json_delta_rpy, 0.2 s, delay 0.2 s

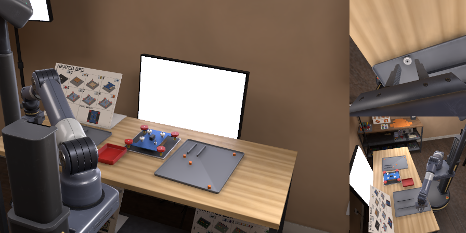R 425 512 40, 0 0 -100, 100 -6 0, 40. Base. Camera -966 -744 976, 85 33 -42, 37 -93 3

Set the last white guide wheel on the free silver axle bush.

{"arm": {"position": {"x": 0.1, "y": 0.4, "z": -4.3}}}
